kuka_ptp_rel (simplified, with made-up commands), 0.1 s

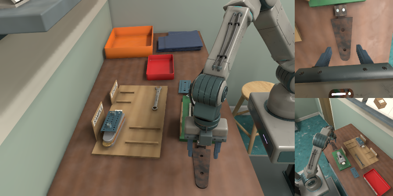R joints -7 32 46 101 -27 59 158, 438 330 65, 0 0 -100, -100 9 0, 63. Torso joints 383. Base. Camera 525 822 617, 11 -81 -58, -99 -8 -7

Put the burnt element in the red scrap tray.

PTP_REL {A1 -0.20, A2 0.13, A3 -0.22, A4 0.25, A5 -0.15, A6 -0.40, A7 0.20}
